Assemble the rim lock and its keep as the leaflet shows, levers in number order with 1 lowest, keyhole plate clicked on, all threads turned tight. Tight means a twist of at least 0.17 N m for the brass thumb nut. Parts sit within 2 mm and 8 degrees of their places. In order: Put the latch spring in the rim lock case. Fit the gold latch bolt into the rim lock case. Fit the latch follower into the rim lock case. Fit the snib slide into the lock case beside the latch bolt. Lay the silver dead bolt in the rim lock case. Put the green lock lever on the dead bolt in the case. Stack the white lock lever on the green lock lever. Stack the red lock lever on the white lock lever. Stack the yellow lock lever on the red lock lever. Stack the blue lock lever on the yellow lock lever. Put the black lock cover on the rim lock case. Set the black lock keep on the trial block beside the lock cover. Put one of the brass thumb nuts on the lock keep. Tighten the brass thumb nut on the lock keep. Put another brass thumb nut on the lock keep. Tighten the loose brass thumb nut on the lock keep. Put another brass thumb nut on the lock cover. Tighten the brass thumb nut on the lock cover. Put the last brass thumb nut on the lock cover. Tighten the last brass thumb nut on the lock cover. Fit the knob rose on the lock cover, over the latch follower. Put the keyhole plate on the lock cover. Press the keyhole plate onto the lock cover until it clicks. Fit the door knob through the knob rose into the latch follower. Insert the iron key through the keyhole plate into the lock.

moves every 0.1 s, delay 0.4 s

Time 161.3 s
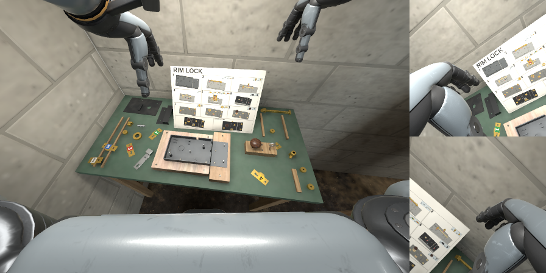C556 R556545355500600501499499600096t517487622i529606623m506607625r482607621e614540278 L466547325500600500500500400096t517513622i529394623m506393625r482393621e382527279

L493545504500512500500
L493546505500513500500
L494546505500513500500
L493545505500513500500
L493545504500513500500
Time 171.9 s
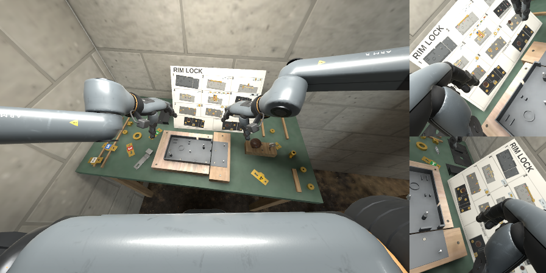C556 R526603328504600498441504581096t517487622i529606623m506607625r482607621e609514274 L458599330500600500451500413096t517513622i529394623m506393625r482393621e381514258

R508496502501503501500e499493493
R506497502501502501500e500495494
R504497501500502501500e500496495
R503498501e499498497
hold
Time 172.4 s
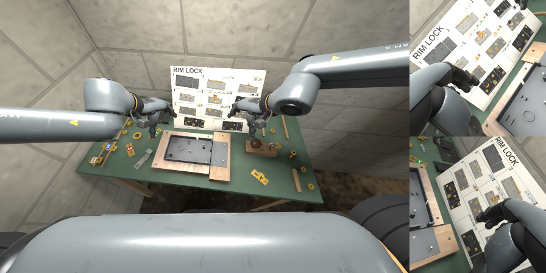C556 R531601330501600500447501585096t517487622i529606623m506607625r482607621e608508269 L458599330500600500451500413096t517513622i529394623m506393625r482393621e381514258

hold
hold
hold
R501500501e503504500
hold
hold
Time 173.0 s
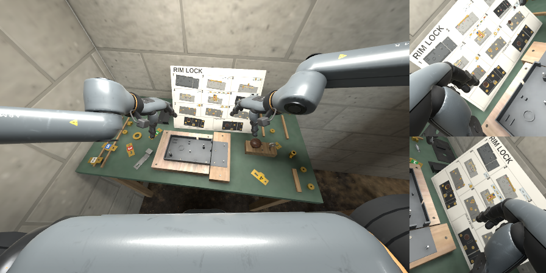C556 R533600330500600500449500586096t517487622i529606623m506607625r482607621e608506266 L458599330500600500451500413096t517513622i529394623m506393625r482393621e381514258

hold
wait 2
R498500499500501501500
R496500498499502503500
R493499497497503506500
R490498496496505508500e503506500
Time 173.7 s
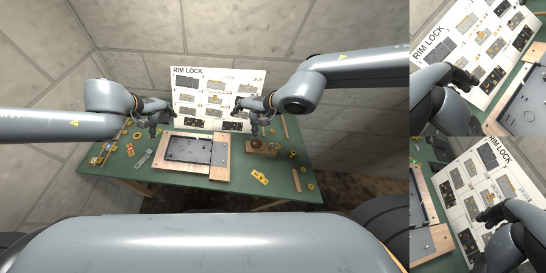C556 R533600331500600500449500586096t517487622i529606623m506607625r482607621e609507266 L458600330500600500451500413096t517513622i529394623m506393625r482393621e382514258

R487497495495507509500e504508501
R484496494493508512500e504508501
R482495494492509514500e504508501
R481493494491511515500e505509501
R480491494489513517500e505510501
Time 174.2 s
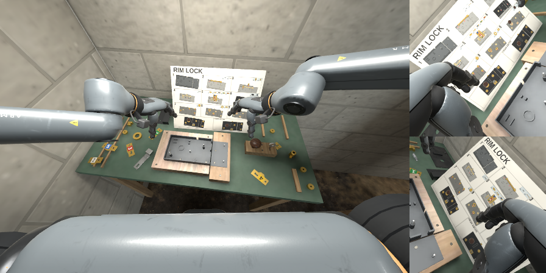C556 R529599329491599496455500589096t517487622i529606623m506607625r482607621e609508267 L458599330500600500451500413096t517513622i529394623m506393625r482393621e381514258

R479489495487514519500e506511500
R479486496486516521500e506512499
R480483497485518522500e508513497
R482481498483519523500e507513497
R484479500482519524500e507513496
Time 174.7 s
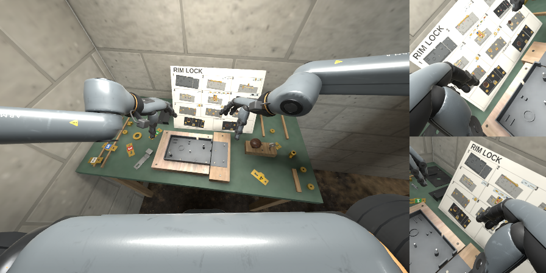C556 R518595325461591483474506596096t517487622i529606623m506607625r482607621e611513267 L458599330500600500451500413096t517513622i529394623m506393625r482393621e381514258

R486477503480520525500e507513495
R490476506478522526500e507513493
R494474509477523526500e508513491
R499474511476524527500e507512490
R503475513474524527500e507510489
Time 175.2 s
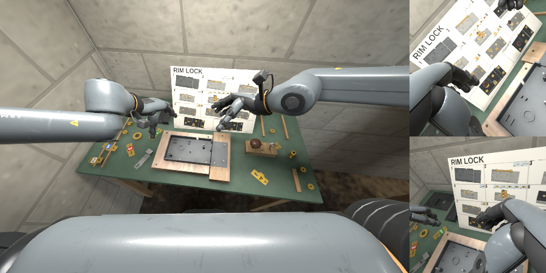C556 R506584325421558480500532595096t517487622i529606623m506607625r482607621e615520266 L458600330500600500451500413096t517513622i529394623m506393625r482393621e381514258

R507476515473524528500e507510488
R512478517473525528500e505508487
R517481518472525528500e504505486
R519484518471525528500e504504487
R522488517470525528500e503503487
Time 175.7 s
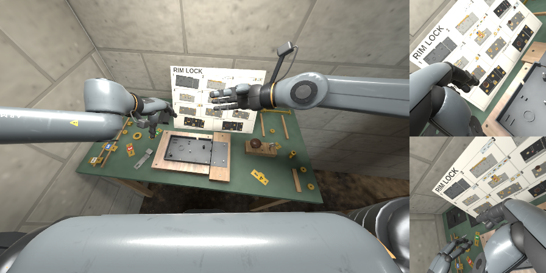C556 R504567332400508506510575565096t517487622i529606623m506607625r482607621e618526262 L458599330500600500451500413096t517513622i529394623m506393625r482393621e381514258

R524491516470524529500e502501486
R526495515471524529500e501498485
R526500513471524528500e500496487
R525503511470524528500e499494490
R523507508470524528500e500492491
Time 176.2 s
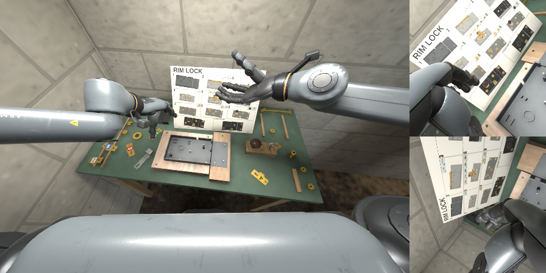C556 R516558343421475557482597516096t517487622i529606623m506607625r482607621e621529254 L458599330500600500451500413096t517513622i529394623m506393625r482393621e381514258

R521510506471524527500
R518512503471523527500
R515514500472522526500e496490495
R513517498473522525500e495488497
R510519497473523525500e494487500
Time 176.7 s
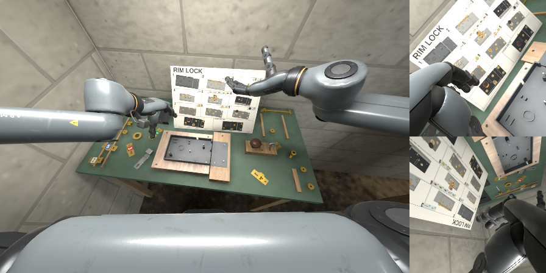C556 R531560351469490594433573486096t517487622i529606623m506607625r482607621e621526247 L458599330500600500451500413096t517513622i529394623m506393625r482393621e381514258

R507517497475522523500e494489502
R506515498478521520500e495490503
R505515497480521519500e495491504
R503516496481520518500e495492506
R500516495481519517500e495494507
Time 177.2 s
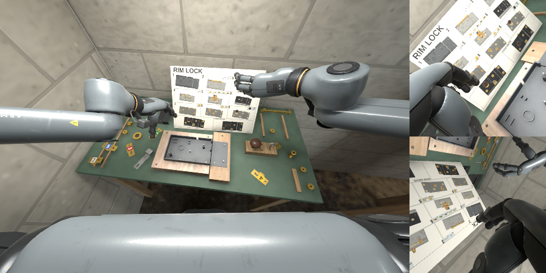C556 R540570350505534594403526496096t517487622i529606623m506607625r482607621e618521245 L458599330500600500451500413096t517513622i529394623m506393625r482393621e381514258

R498517493481519516500e495495508
R496517492482518514500e496495509
R495517491483517513500e496496509
R495516490484517513500e497498508
R494515490485516512500e497500508
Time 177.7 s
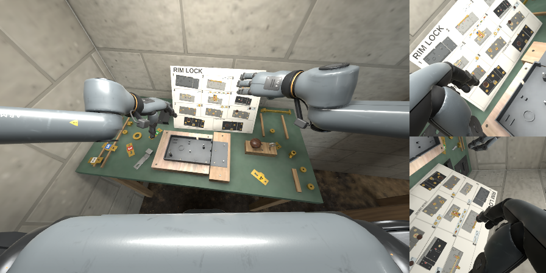C556 R543580347519571568405496530096t517487622i529606623m506607625r482607621e616516248 L458599330500600500451500413096t517513622i529394623m506393625r482393621e381514258

R493515490485514511500e498499508
R493514490486513510500e498501508
R493512490488513509500e498501507
R493511490489512508500e499501506
R494510490489510507500e499502506
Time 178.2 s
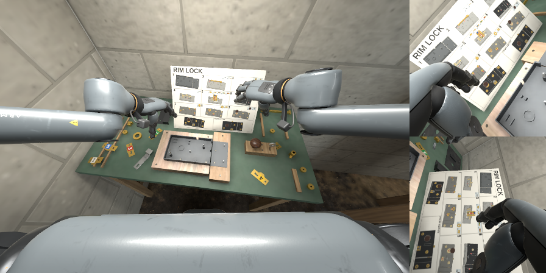C556 R540590341516592536422489561096t517487622i529606623m506607625r482607621e613514253 L458599330500600500451500413096t517513622i529394623m506393625r482393621e381514258

R495509491490509506500e499502505
R495507493492508505500e499502505
R495506494493507504500e499502505
R496505494494505503500
R497504495496504502500
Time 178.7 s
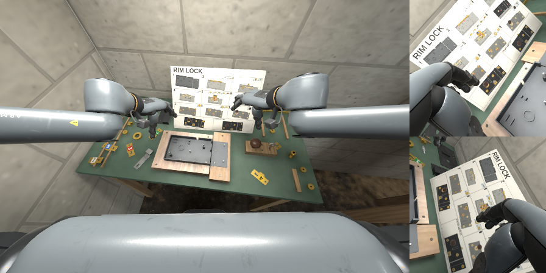C556 R536597334506599512439494579096t517487622i529606623m506607625r482607621e612515257 L458599330500600500451500413096t517513622i529394623m506393625r482393621e382514258

R498502497498503502500
hold
R500500500499500500500
R500500500
R500500500500500500500
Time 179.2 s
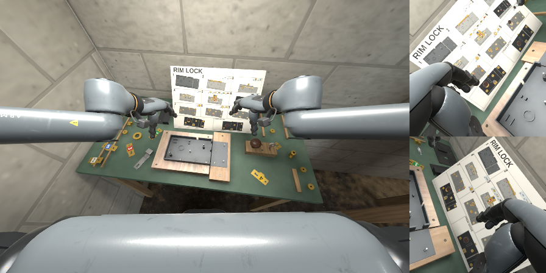C556 R533600331501600501449500586096t517487622i529606623m506607625r482607621e612515259 L458599330500600500451500413096t517513622i529394623m506393625r482393621e382514258

hold
hold
L496499502501499500500
L486497506502496501500
L474494511504492503500
L463491515505489504500
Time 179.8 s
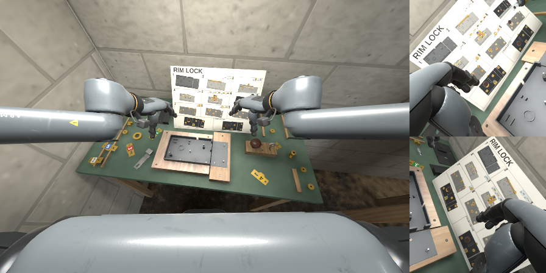C556 R533600331500600500449500586096t517487622i529606623m506607625r482607621e612515259 L458599330500600500451500413096t517513622i529394623m506393625r482393621e382514258

L453491516505486503500
L446491515506483503500
L442494511506481503500
L443498507504481502500e486535473
L450505503502481501500e487544478
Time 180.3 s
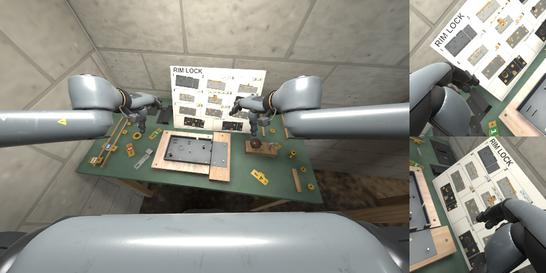C556 R533600331500600500449500586096t517487622i529606623m506607625r482607621e612515259 L445596336496600506463504407096t517513622i529394623m506393625r482393621e378518252

L460511501501482499500e490551483
Re500500500 L471518499499484498500e495554489
L484522498498487497500e499553495
L496524498497490496500e504553502
L506524499496493496500e507549507
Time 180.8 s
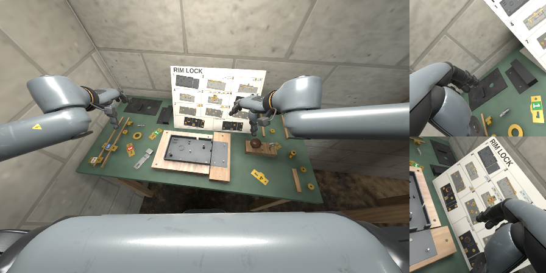C556 R533600331500600500449500586096t517487622i529606623m506607625r482607621e612515259 L416596341491599511497510401096t517513622i529394623m506393625r482393621e369536238

L513521501496496497500e508541510
L516517501497497497500e509534510
L516512501497498497500e509526511
L512508500e507518508
L507504500e504509504
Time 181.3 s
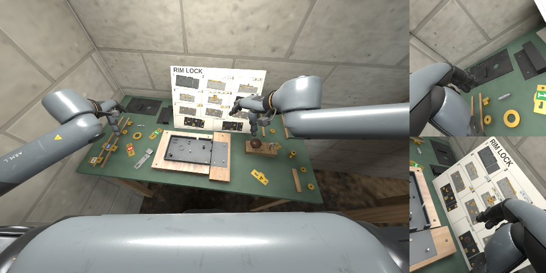C556 R533600331500600500449500586096t517487622i529606623m506607625r482607621e612515259 L412608340497600504518504402096t517513622i529394623m506393625r482393621e370565236

hold
L500500500
hold
hold
hold
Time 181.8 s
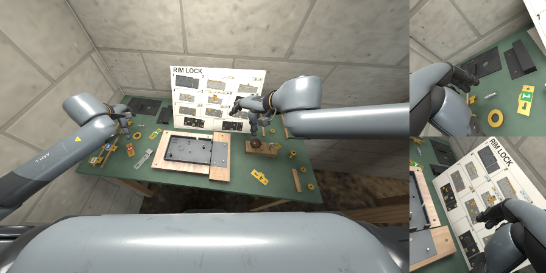C556 R533600331500600500449500586096t517487622i529606623m506607625r482607621e612515259 L418613340500600500520500402096t517513622i529394623m506393625r482393621e373577240

R504498502501501500500
R512495507502502499500
R522491511504504497500
R532487515505506496500
R540484516506507495500
R548483515506508495500
R552484513505509495500
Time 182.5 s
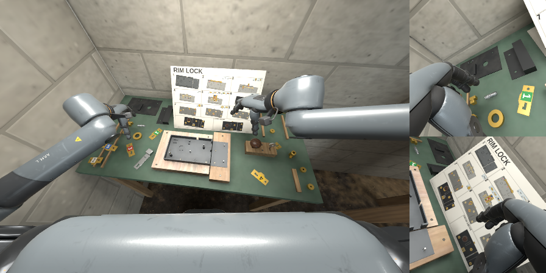C556 R536599332501600501450499587096t517487622i529606623m506607625r482607621e613516258 L418613340500600500520500402096t517513622i529394623m506393625r482393621e374577240

R554487509504509496500e514533471
R552492504502508497500e513541472
R547497500500507498500e510546477
R540504497499505500500e505549482
R531510494497502501500e502550485
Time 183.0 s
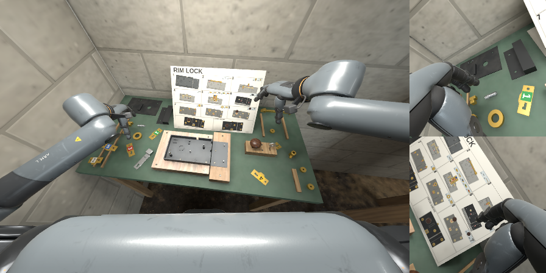C556 R559591340510599511463494593096t517487622i529606623m506607625r482607621e620526245 L418613340500600500520500402096t517513622i529394623m506393625r482393621e374577240

R520515493496499502500e498551490
R510517494495497504500e494551497
R501517495495495504500e491547502
R495517496496494504500e489542505
R490514497497493504500e489535506
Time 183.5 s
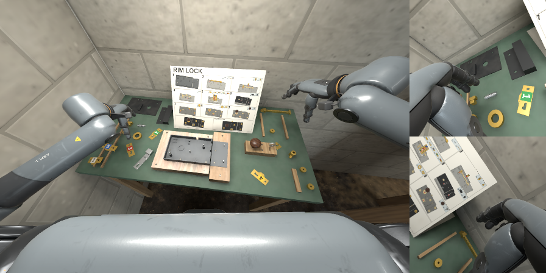C556 R582590340512599509472495596096t517487622i529606623m506607625r482607621e624551232 L418613340500600500520501402096t517513622i529394623m506393625r482393621e373577240

R489512498497493504500e490528507
R490509499498494503500e492521506
R493505500499496502500e494513505
hold
hold
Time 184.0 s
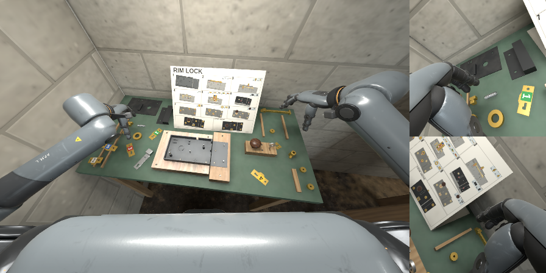C556 R582600337504600502463499593096t517487622i529606623m506607625r482607621e620576233 L418613340500600500520501402096t517513622i529394623m506393625r482393621e373577240

hold
hold
hold
Lm500508500r500502501
Lm500530495r502525501
Li500501500m500552475r505554485
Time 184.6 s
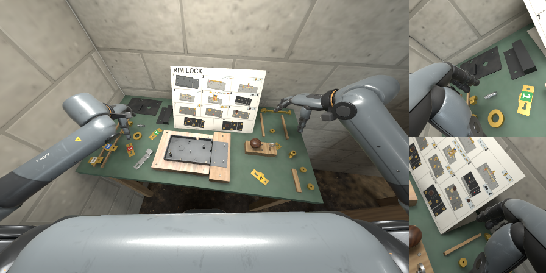C556 R579602337500600500457500590096t517487622i529606623m506607625r482607621e617582235 L418613340500600500520501402096t517513622i529394623m506393625r482393621e374577240

Lm500550455r504558459
Lm500529459r502537448
hold
hold
Lm500500498r500500495
L499502502t500497501i499508502m500500499
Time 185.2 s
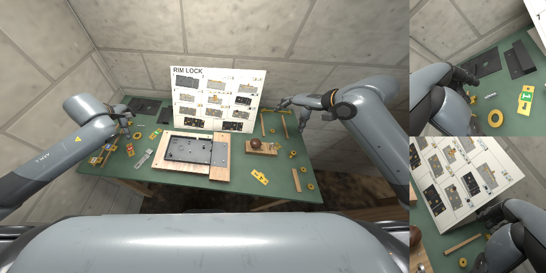C556 R579602337500600500457500590096t517487622i529606623m506607625r482607621e617582235 L418613340500600500520501402073t517513622i529395624m506452589r487455593e374577240

L496510511t500492502i499514502
L492519521500499500500t500488501i499515498
L490526528500498499500t500489501i499511495
L488530532500497499500t500490497i500510488
L488530533t500489491i499511487
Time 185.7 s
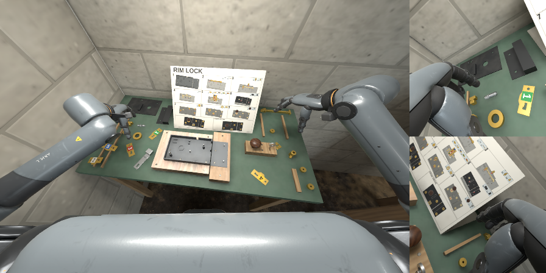C556 R579602337500600500457500590096t517487622i529606623m506607625r482607621e617582235 L418614341500600500520501402067t517511622i528400625m506456575r487460567e374578240

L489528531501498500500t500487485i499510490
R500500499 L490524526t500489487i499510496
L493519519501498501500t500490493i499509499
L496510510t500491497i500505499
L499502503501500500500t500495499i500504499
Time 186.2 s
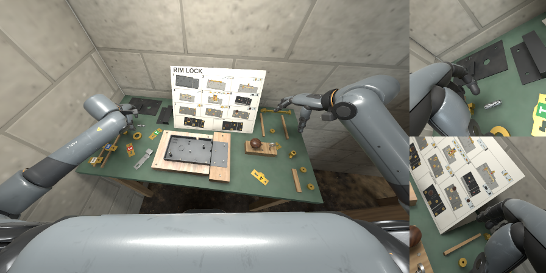C556 R579602337500600500457500590096t517487622i529606623m506607625r482607621e617582235 L412629357501600499523499403036t517491618i527423611m506456575r487460567e378584250

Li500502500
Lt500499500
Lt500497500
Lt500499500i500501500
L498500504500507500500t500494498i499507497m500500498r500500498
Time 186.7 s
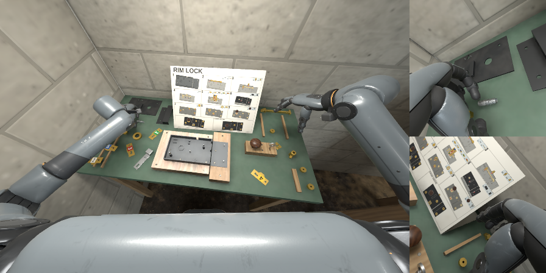C556 R579602336500600500457500590096t517487622i529606623m506607625r482607621e617582234 L410635365500600500525500403017t517477608i526433609m506456575r487460567e382588256

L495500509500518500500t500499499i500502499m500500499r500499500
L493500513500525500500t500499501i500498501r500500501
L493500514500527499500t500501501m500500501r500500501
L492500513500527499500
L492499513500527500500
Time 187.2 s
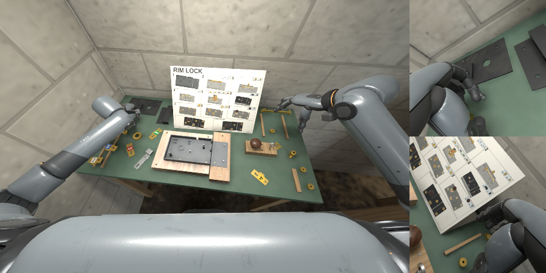C556 R579602336500600500457500590096t517487622i529606623m506607625r482607621e617582235 L409635366500600501517501401010t517473607i525438607m506456574r487460566e381588256

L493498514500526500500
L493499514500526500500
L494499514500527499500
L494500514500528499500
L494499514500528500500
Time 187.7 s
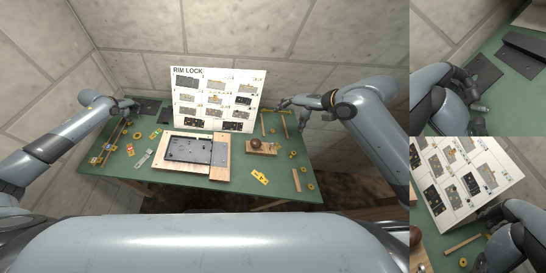C556 R579602336500600500457500590096t517487622i529606623m506607625r482607621e617582235 L406636373500600500467500406013t517474608i526434609m506456575r487460567e378579262

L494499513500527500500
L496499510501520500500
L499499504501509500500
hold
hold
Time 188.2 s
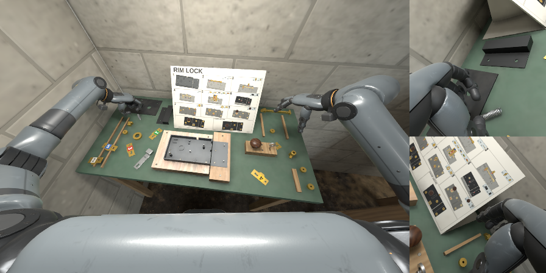C556 R579602336500600500457500590096t517487622i529606623m506607625r482607621e617582235 L402635381501600500425501434013t517474608i526434609m506456575r487460567e385577277

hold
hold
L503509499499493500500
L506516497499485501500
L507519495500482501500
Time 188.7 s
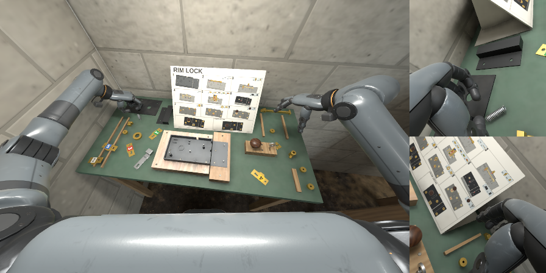C556 R579602336500600500457500590096t517487622i529606623m506607625r482607621e617582235 L402635383501600501417502444013t517474608i526434609m506456575r487460567e390576285

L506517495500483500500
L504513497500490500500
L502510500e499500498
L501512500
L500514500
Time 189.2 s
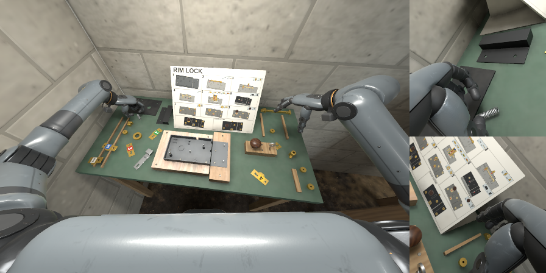C556 R579602336500600500457500590096t517487622i529606623m506607625r482607621e617582235 L404642381500600500431500428013t517474608i526434609m506456575r487460567e387579279

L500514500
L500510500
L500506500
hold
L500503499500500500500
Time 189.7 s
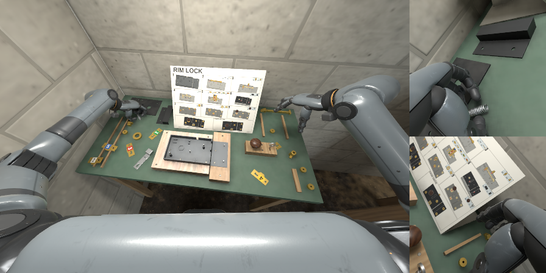C556 R579602336500600500457500590096t517487622i529606623m506607625r482607621e617582235 L405649381501600500435500424013t517474608i526434609m506456575r487460567e387581277

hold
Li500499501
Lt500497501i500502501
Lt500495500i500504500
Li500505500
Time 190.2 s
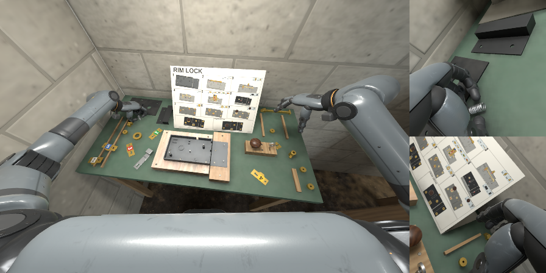C556 R579602336500600500457500590096t517487622i529606623m506607625r482607621e617582235 L405650381501600501435501424012t517474607i526435608m506456575r487460567e388582278

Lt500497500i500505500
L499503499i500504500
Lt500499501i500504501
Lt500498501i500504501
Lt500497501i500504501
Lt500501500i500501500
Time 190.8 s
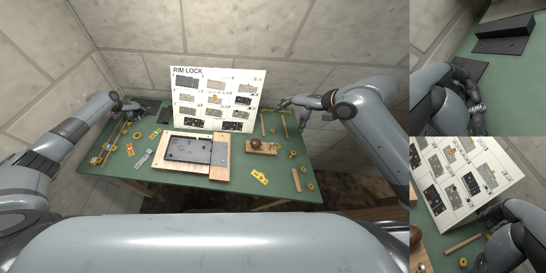C556 R579602336500600500457500590096t517487622i529606623m506607625r482607621e617582235 L405650381501600501435501424005t517469607i525439608m506456575r487460567e388582278

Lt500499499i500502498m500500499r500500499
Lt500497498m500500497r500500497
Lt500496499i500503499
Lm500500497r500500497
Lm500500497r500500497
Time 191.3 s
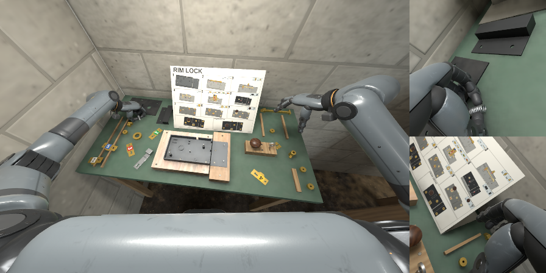C556 R579602337500600500457500590096t517487622i529606623m506607625r482607621e617582235 L405650381501600501435501424002t518468607i525444609m506456575r487460567e388582278

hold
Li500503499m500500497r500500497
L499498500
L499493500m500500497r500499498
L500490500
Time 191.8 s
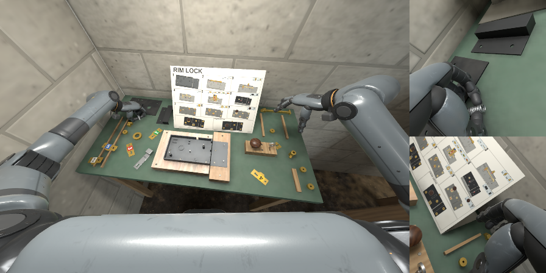C556 R579602337500600500457500590096t517487622i529606623m506607625r482607621e617582235 L405650381501600501435501424000t517467607i525444608m506456570r487460562e388582278

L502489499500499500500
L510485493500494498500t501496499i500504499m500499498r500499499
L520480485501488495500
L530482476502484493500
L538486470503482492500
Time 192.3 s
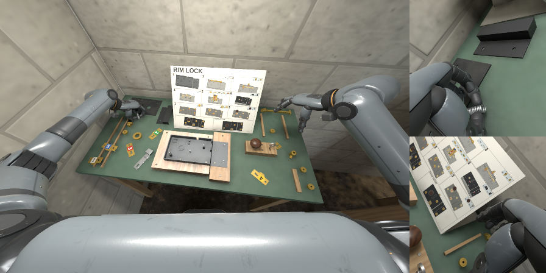C556 R579602336500600500457500590096t517487622i529606623m506607625r482607621e617582234 L405647381501600500435501424000t517467607i525444609m506456566r487459559e387581277

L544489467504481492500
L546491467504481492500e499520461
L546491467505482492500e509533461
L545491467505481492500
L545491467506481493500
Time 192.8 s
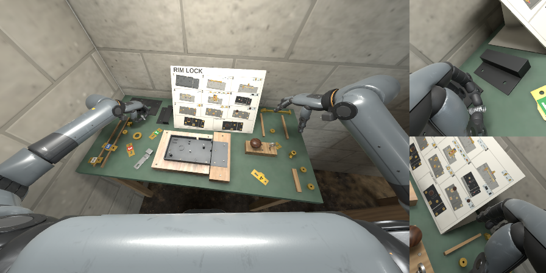C556 R579602336500600500457500590096t517487622i529606623m506607625r482607621e617582235 L420638370510599505458509410001t517467608i525445609m506455565r487458558e379579263

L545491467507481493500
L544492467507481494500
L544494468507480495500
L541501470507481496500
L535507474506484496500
